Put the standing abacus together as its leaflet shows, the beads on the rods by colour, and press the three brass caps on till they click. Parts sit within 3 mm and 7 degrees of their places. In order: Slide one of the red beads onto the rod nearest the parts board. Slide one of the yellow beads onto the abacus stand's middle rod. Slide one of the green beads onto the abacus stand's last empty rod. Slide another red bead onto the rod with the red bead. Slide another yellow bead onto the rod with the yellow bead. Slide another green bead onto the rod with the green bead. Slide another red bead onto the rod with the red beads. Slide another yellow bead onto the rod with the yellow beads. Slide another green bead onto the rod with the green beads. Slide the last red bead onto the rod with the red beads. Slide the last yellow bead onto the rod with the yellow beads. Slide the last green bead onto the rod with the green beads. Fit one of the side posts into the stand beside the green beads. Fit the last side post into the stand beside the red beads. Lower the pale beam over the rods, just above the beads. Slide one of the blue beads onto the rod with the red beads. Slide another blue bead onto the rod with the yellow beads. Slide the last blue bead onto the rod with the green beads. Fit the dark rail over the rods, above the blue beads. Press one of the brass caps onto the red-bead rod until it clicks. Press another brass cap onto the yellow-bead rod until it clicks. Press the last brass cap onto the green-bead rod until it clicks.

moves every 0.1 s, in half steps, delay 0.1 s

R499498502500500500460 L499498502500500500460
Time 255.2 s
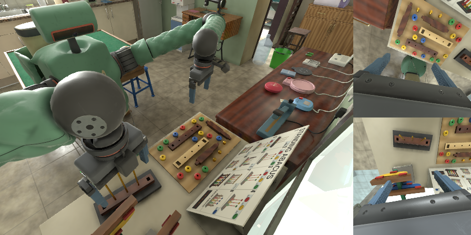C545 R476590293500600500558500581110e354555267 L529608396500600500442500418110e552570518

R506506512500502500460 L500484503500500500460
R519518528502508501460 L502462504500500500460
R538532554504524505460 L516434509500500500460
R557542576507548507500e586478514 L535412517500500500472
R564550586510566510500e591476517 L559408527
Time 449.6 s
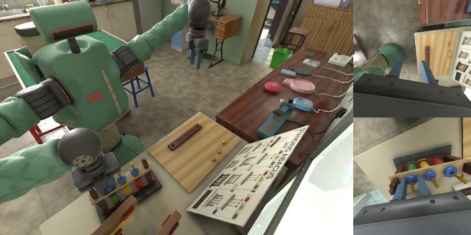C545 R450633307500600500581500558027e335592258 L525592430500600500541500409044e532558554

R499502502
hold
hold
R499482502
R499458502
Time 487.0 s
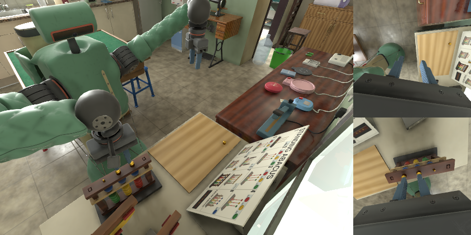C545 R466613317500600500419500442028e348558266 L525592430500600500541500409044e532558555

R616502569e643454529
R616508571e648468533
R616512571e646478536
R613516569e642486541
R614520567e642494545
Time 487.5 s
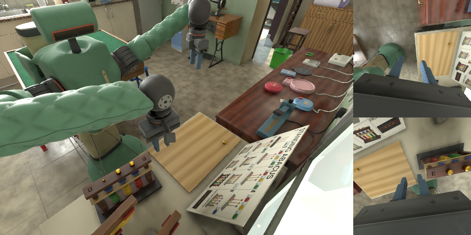C545 R498615337499600500419499442028e388546276 L526592430500600500541500409044e532558554

R614524567e639502549
R614528567e636508553
R612534566
R612538566
R611542565
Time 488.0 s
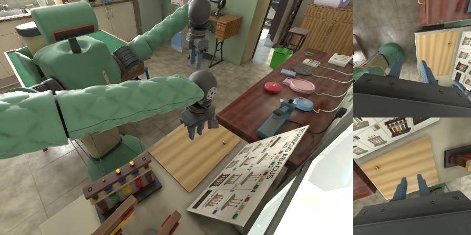C545 R528623354499600500419499442028e420547290 L526592430500600500541500409044e532558554

R609546564
R604552561e616542569
R602564559e613550572
R596574555
R575578543
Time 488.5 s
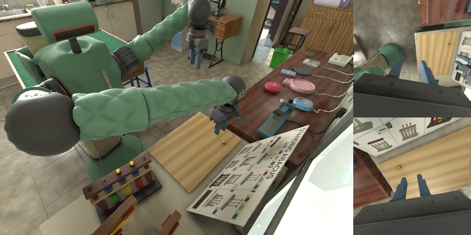C545 R555638370499600500419499442028e448556307 L526592430500600500541500409044e532558554

R551580531
R525566513
R508548503
R498526499
hold
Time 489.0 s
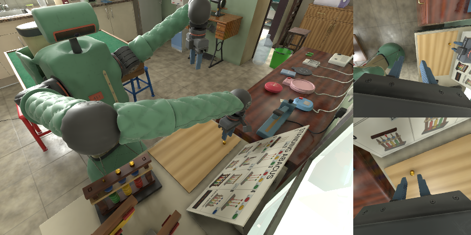C545 R563654374500600500419500442028e456565312 L525592430500600500541500409044e532557554

hold
R498498499
hold
hold
hold
R497494498
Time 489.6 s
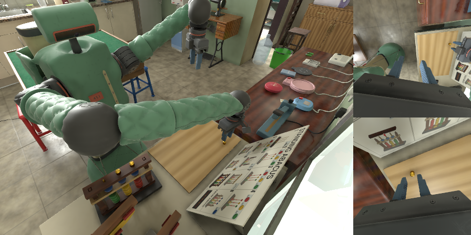C545 R563654374500600500419500442028e457566312 L526592430500600500541500409044e532557554

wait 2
R496498499
hold
R497500500
R497514500
R496528502
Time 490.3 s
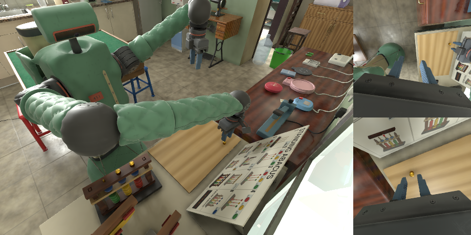C545 R562654374500600500419500442028e457566312 L525592430500600500541500409044e532557554

R496532502
R496528502
R497526500
R497522500
R498512499
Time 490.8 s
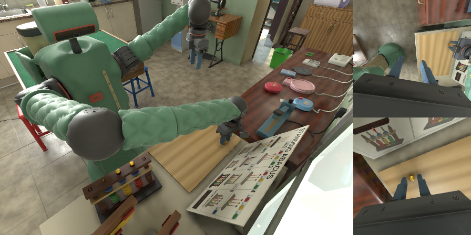C545 R562662375500600500419500442028e458569311 L526592430500600500541500409044e532557554

hold
hold
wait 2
R497496500500500500472
R499496502
hold
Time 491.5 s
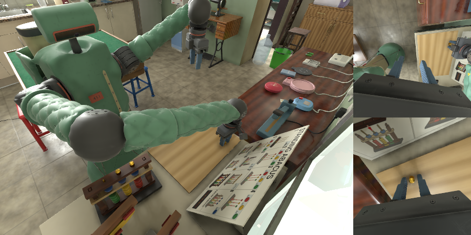C545 R562664375500600500419500442025e459570311 L525592430500600500541500409044e532557554

hold
R497492498
R497482498
R496456499
R492432497e495476507
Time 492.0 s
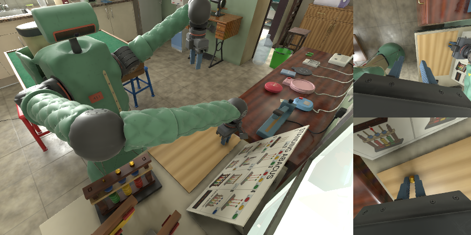C545 R562663375500600500419500442014e458570311 L526592430500600500541500409044e532557554

R475406487e476458493
R452394474e456450476
R429398458
R412410448
R404424442
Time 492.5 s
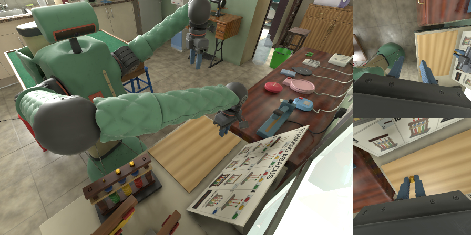C545 R554641370501600500419500442014e447557306 L525592430500600500541500409044e532557554

R397432438
R393440437
R391446436e404480445
R388450434e396482447
R389454435e396490449
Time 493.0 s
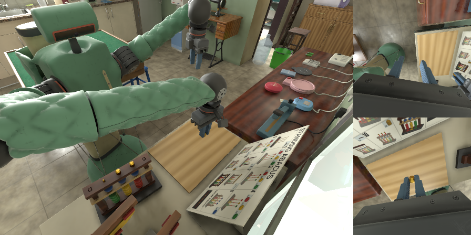C545 R528625354501600500419501442014e421547290 L525592430500600500541500409044e532558554

R386458433e392498449
R386462433e390504452
R384468431e386510454
R386470433e385516459
R383472430e379522460
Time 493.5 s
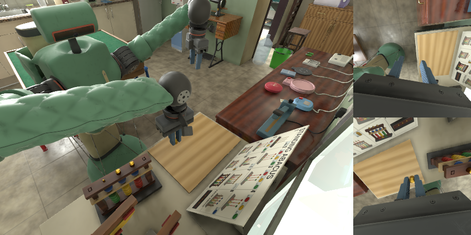C545 R498614336501600500419500442014e383546275 L525592430500600500541500409044e532558554

R384476431e380530465
R383480430e376536467
R383484430e377544473
R381488429e375552476
R384496431e381558482
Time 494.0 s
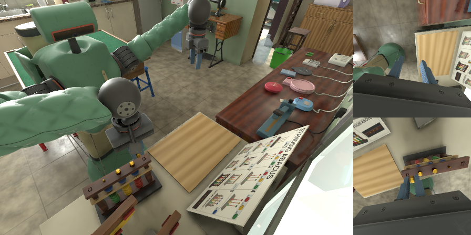C545 R472609320501600500419501442014e356553268 L525592430500600500541500409044e532558555

R402504441e402556487
R424514455e425550492
R455522473e460534494
R481522489
R497512500
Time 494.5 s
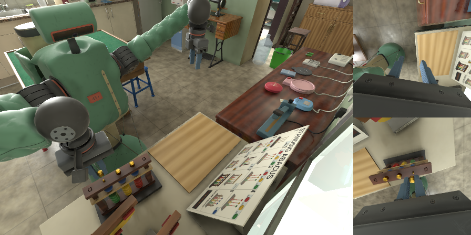C545 R450612307501600500419501442014e331566266 L525592430500600500541500409044e532558555

R499504504
hold
hold
hold
hold
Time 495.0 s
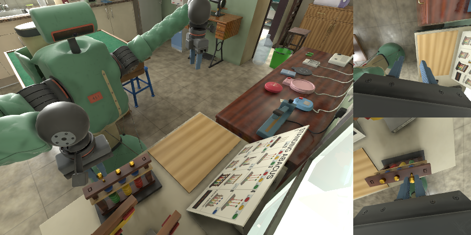C545 R449614307500600500419500442014e330566265 L525592430500600500541500409044e532558554

hold
R500498503
hold
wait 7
R499510502
R499522502
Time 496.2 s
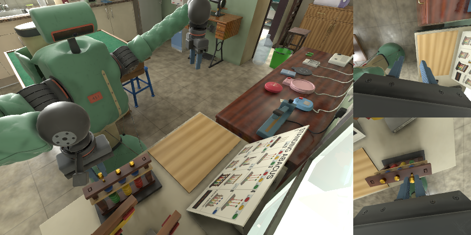C545 R450614307500600500419500442014e331566265 L525592430500600500541500409044e532558554

R499526502
R500520500
R499516502
R499516502
R499516502
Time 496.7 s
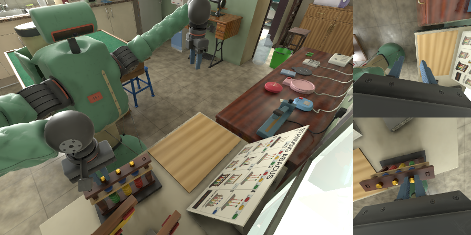C545 R450620307500600500419500442014e331569264 L525592430500600500541500409044e532558554

R499514502
R498514503
hold
hold
R499512502
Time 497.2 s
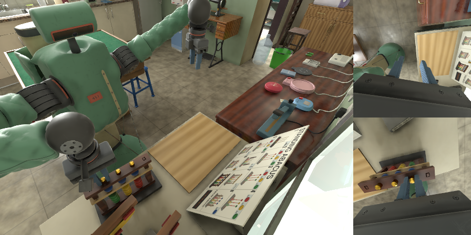C545 R450621307500600499419500442014e331569264 L525592430500600500541500409044e532558554

R499510502
R499502502
R499496502
R499494502
hold
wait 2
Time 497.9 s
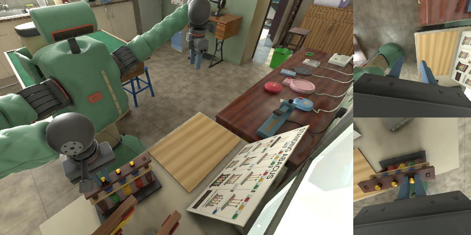C545 R450621307500600500419500442014e331570264 L525592430500600500541500409044e532558554

R499494502500500500536
hold
hold
hold
hold
R499498502
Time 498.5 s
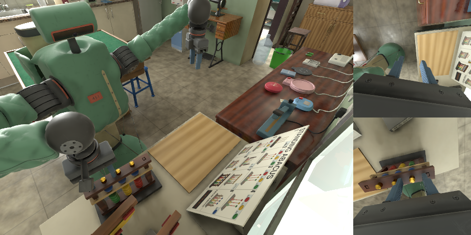C545 R450620307500600500419500442050e331569264 L525592430500600500541500409044e532558554

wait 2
R499494502
R499476502e509486504
R497454505e505478506
R490424515e502470511
R482404526e498466513
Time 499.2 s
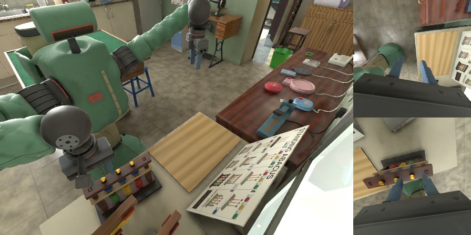C545 R449612308500600500419500442050e331566266 L525592430500600500541500409044e532558554

R473400539e497464515
R467406543e497464515
R471426538
R481448528
R490474515
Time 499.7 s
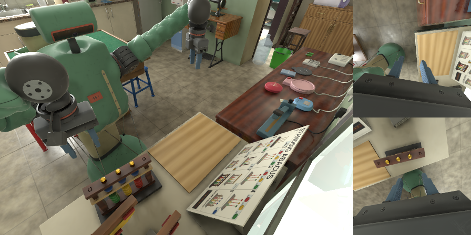C545 R443591317500600500419500442050e328558269 L525592430500600500541500409044e532558554

hold
R497496500
hold
hold
hold
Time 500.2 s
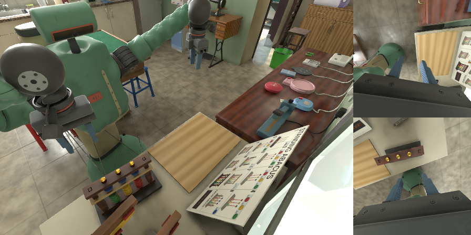C545 R443590317500600500419500442050e328558269 L525592430500600500541500409044e532558554

hold
hold
hold
hold
hold
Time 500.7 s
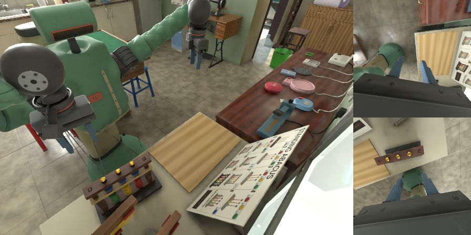C545 R443590317500600500419500442050e328558269 L525592430500600500541500409044e532558554

hold
hold
hold
hold
hold
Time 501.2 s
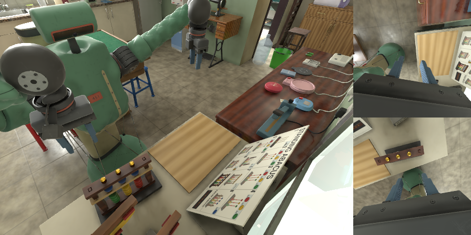C545 R443590317500600500419500442050e328558269 L525592430500600500541500409044e532558554

done
